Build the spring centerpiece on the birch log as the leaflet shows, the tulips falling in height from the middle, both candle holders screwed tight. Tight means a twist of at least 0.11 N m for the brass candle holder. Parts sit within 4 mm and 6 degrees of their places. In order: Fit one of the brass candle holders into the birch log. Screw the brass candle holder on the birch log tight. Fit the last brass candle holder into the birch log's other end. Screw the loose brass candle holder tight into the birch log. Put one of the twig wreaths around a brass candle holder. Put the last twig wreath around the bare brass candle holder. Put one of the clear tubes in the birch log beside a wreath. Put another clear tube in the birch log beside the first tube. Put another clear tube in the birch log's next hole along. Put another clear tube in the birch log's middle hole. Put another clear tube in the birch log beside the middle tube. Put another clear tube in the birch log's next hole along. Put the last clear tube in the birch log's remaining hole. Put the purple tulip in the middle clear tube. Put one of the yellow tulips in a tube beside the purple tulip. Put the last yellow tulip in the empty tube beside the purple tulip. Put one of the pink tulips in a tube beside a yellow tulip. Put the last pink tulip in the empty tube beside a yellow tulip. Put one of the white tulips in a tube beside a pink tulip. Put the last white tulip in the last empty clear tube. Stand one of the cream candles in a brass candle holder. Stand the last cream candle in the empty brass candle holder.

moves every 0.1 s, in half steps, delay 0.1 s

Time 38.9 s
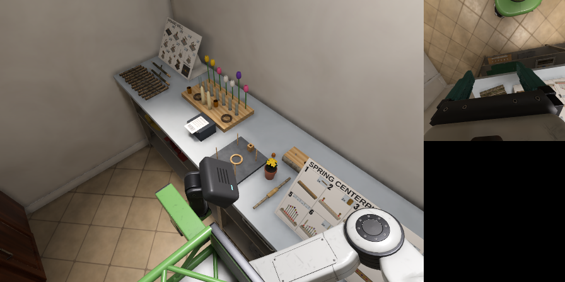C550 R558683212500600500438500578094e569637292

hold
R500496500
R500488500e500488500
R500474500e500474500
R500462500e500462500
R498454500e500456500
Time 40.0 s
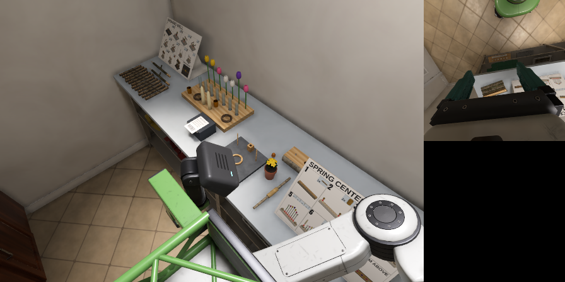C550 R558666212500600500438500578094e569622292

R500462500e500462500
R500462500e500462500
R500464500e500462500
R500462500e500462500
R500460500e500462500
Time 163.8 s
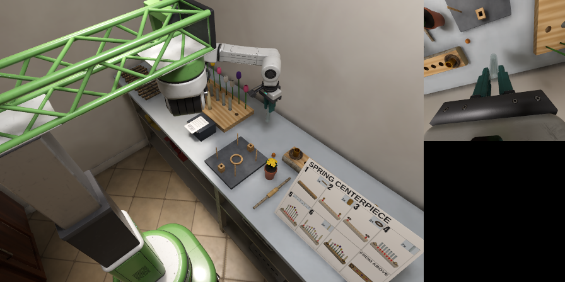C550 R552711467507600505446499584020e466643490

R588504392500508500500
R586504392501506498500e624516469
R586504392501506498500e624506461
R586506392500508500500e621508452
R586506392498508499500e619510440
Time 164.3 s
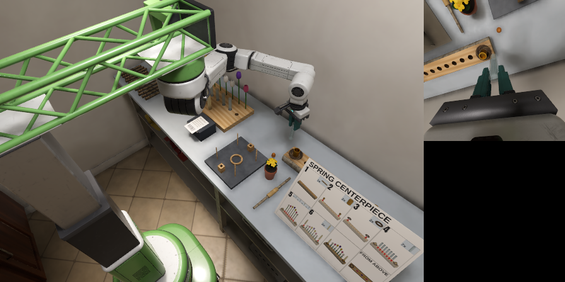C550 R575713438508600505452499588020e499647483

R586504392499506497500e611508433
R586502394501506498500e607504424
R586504394500506500500e604502414
R586506392500506500500e596502407
R588508394501506498500e588502399
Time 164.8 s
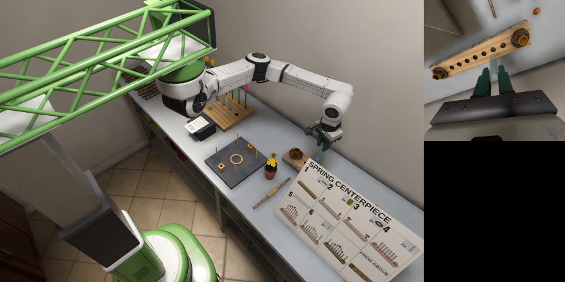C550 R598714409507600504457499590020e530648464

R588510394e580500392
R586518394499504497500e572502383
R585526395499504497500e563506373
R577538407e551510371
R566550421e536514377
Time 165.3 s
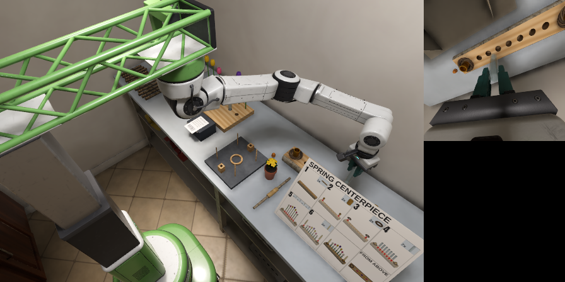C550 R621719381507600504461500592020e551649433

R545552447
R525546475
R510530495
R504514499
hold
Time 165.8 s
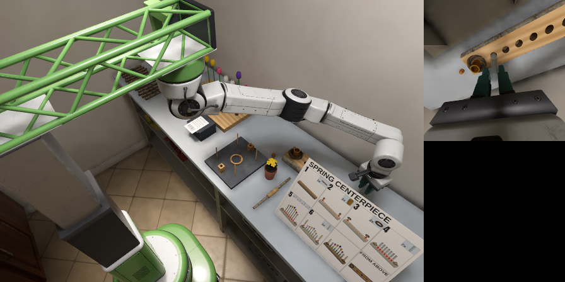C550 R629731371508600504461500592020e556653412

hold
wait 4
R501506503
R503512503499500502500
R502518501
R501520498
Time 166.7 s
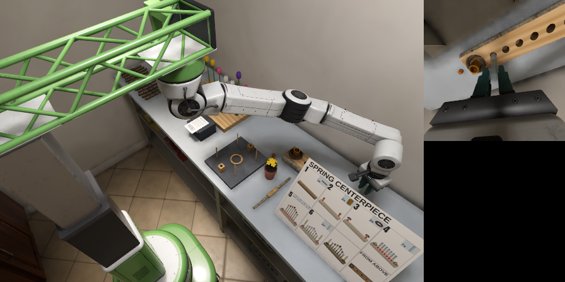C550 R629732371508600503461500592020e556654410

R498524499
R499526502
R500532500
R500534500
R498528499
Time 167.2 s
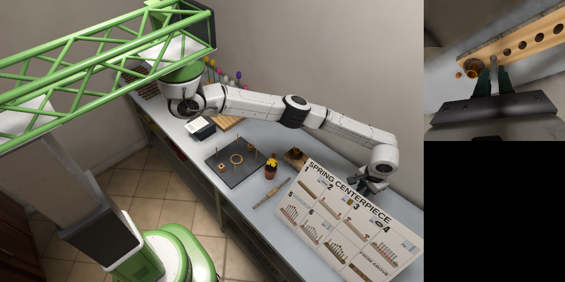C550 R629739371507600503460500592020e555657407

R500518500
hold
hold
R500502500500500500510
R500502500500500500508
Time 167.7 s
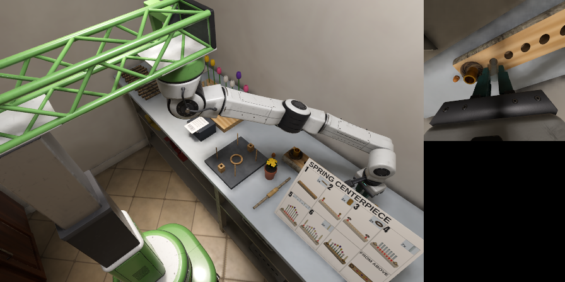C550 R629743371507600503460500592020e555659404

hold
hold
hold
R498490499
R500482500
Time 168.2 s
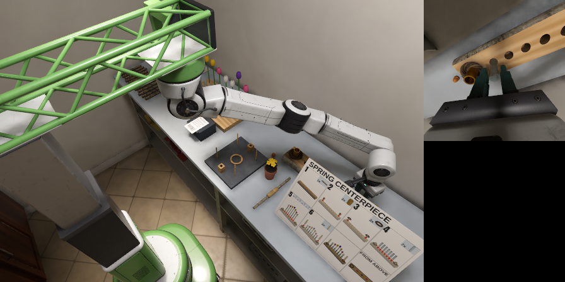C550 R629743371507600503460500592028e555659404

R500468500
R497456501500500500505
R493440508
R486428518500498500500e501466561
R468426540500496500500e491468590
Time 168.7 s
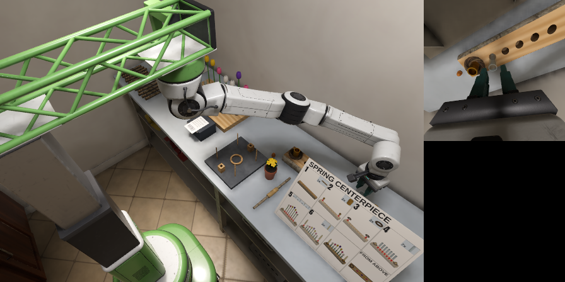C550 R629734372508600504461500592028e555656411

R450432563e478472613
R432448585499496502500e460486626
R421462598499496502500e447492628
R415476605499494502500e434498623
R414486606499494502500e424500614
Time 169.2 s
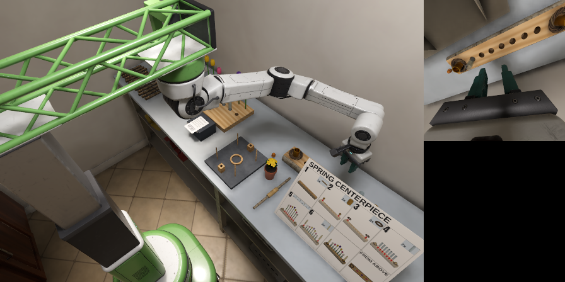C550 R612718392508600504457500590033e547650440

R412494606499494502500e417502605
R412500606501494503500e412504595
R414502606501494503500e403504588
R414504606499494502500e397500582
R414504608500494500500e391498574
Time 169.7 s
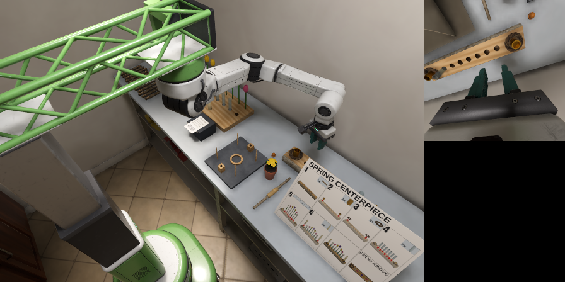C550 R590717420508600504452500588033e525650468

R414504608500494500500e386498565
R414502606499492502500e385496555
R415504605499492502500e384496544
R415502605500494500500e383492535
R414502606500494500500e381488528
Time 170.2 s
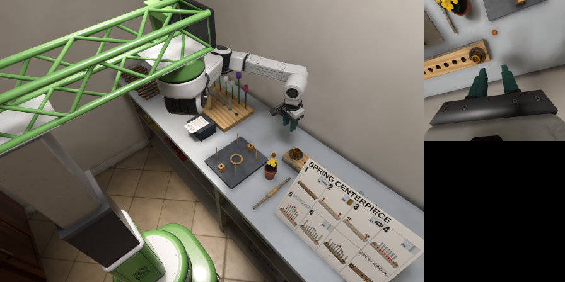C550 R569718446508600504447500585033e494649485

R414502606501494503500e386486519
R415502605501494503500e387486511
R415504605500494500500e392488502
R414504606500494500500e394488496
R415502605500494500500e402488491
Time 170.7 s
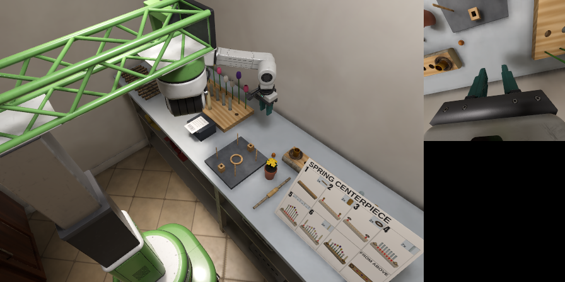C550 R546718474507600505443500582033e463646489

R415504605500494500500e414490486
R415508605e423494483
R415510605500496500500e434496482
R417516605e445502482
R418526601502496501500e457506484
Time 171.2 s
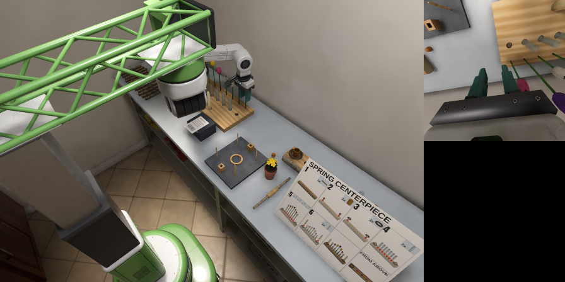C550 R521721505507600505439501579033e440644485

R426540591502498501500
R437548576
R458550549
R479544525
R495528509
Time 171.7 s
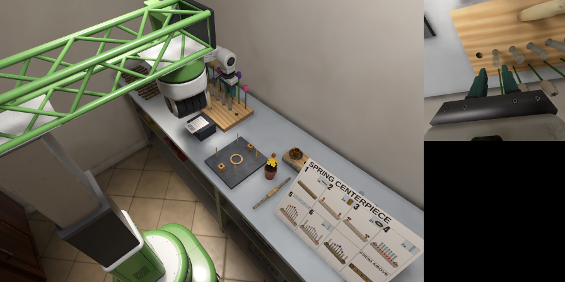C550 R506731524507600505438500579033e433649481

R499514504
hold
hold
hold
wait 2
R499508497
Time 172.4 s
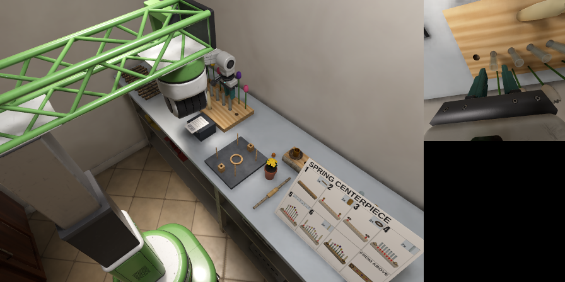C550 R505735526507600506438500579033e434652481

R499520497
R499534497
R501540498e511518497
R501532498
R500516500500500500500
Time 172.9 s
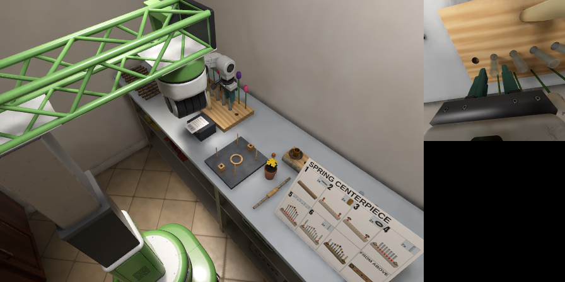C550 R505741525507600505438500579033e435655480

R500506500
R500502500
hold
R500500500500500500482
hold
hold
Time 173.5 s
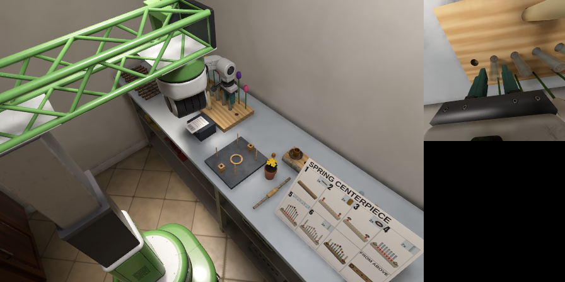C550 R505744525507600505438500579033e436656480

hold
hold
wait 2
R498498499500500500493
hold
hold
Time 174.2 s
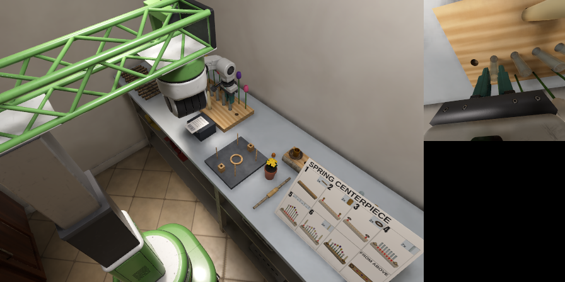C550 R505744525507600505438500579020e436656480

R500500500500500500504
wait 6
R500492500
R500482500
R500470500
R501460498
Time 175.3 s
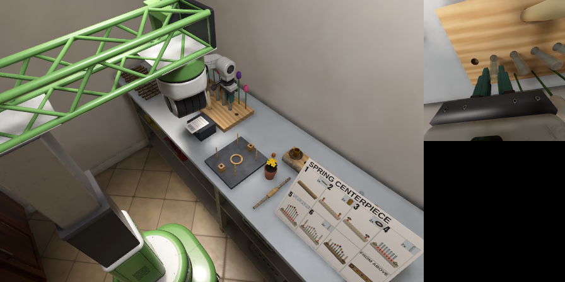C550 R505741525507600505438500579020e435656480

R504440495
R510424489e487456508
R525412468e494446513
R543408447e500448513
R561420423e516456516
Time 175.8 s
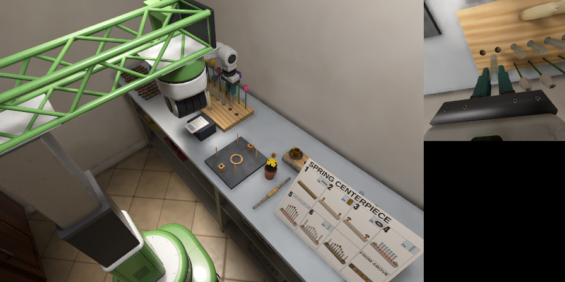C550 R508723520507600506438500578020e432646482

R575440407e534468520
R585462395e552484521
R588476392e565494521
R589490390e575502521
R589498390e587510518
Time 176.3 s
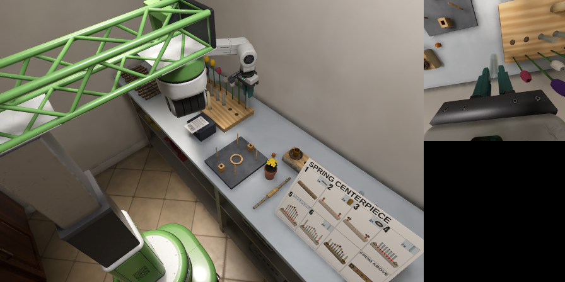C550 R529711495507600506438500578020e442639487

R587502390e594514514
R587504390e604514509
R589504390e615514502
R589504390e622514494
R589504390e625516485
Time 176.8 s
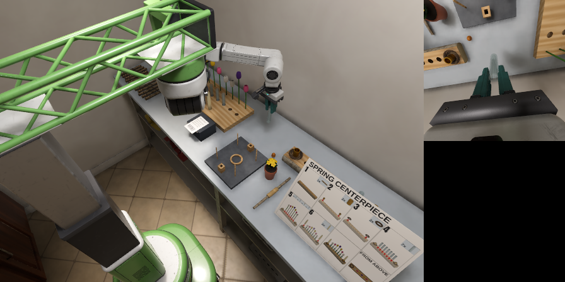C550 R553712466507600506438500578020e469642490

R589504390e626518474
R589504390e625514466
R587506390e624514455
R586504392e622514443
R586504392e616510435
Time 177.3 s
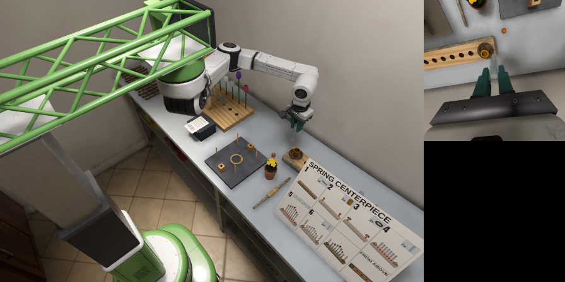C550 R577713436506600505438500578020e503646482

R589504390e613508426
R589506390e607506418
R587508390e600506409
R588510392e592504400
R588518392e584506391
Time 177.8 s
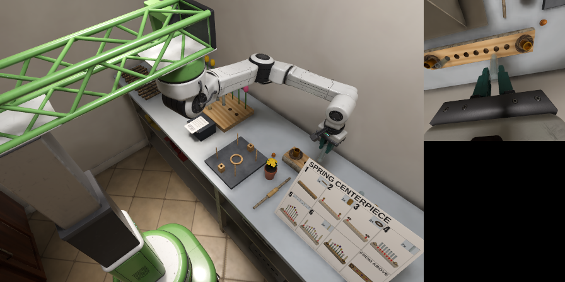C550 R598715410506600505438500578020e533648461

R585526395e574510385
R578538404e562514383
R569550418e548518385
R548552444499500497500e528520415
R526548471
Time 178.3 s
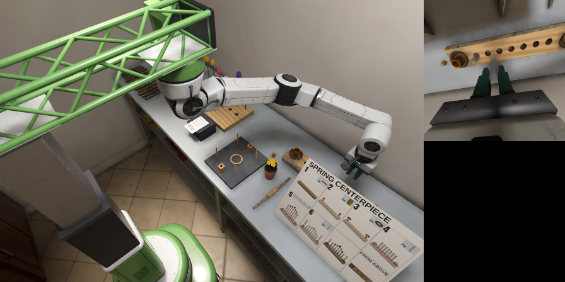C550 R620725381506600506438499578020e552651430

R511532493
R504516499
hold
hold
hold
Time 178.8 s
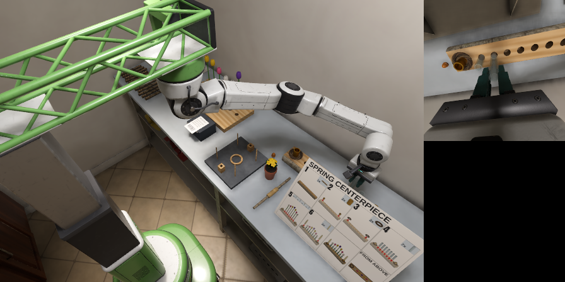C550 R623731379507600505438500578020e553654423

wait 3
R499506502
R499512502
R500516500
R500518500
R498524499
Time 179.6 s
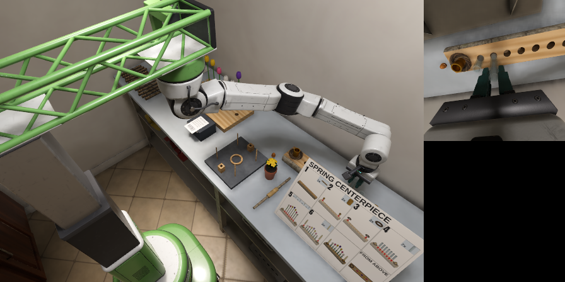C550 R623733380507600505438500578020e553655422

R498528499
R500532500
R500534500
R500528500
R500518500
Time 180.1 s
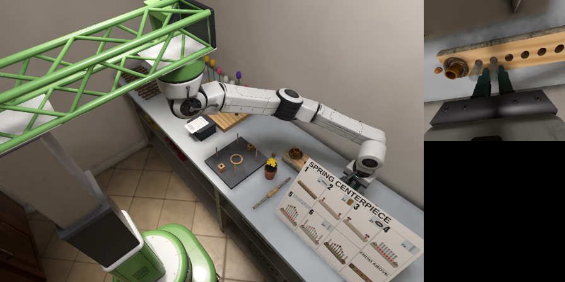C550 R623741380507600505438500578020e552659420

R500506500
hold
hold
R500502500499500502510
R500502500499500502508
hold
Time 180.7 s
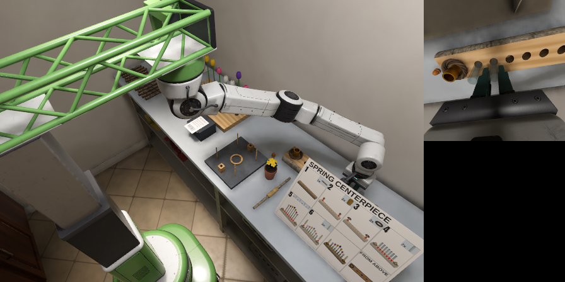C550 R623743380506600505438500578020e552660418

hold
hold
hold
R498494499
R500486500
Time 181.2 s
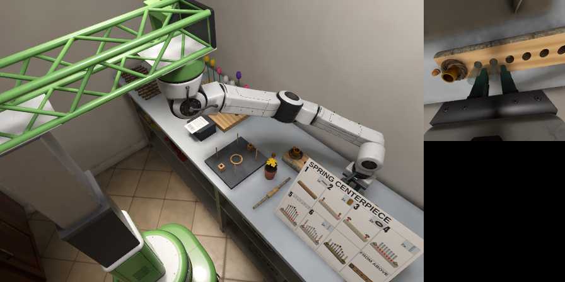C550 R623744380506600505438500578028e552661418

R500474500
R500462500
R496448505500500500505e503470528
R490432511
R475424530
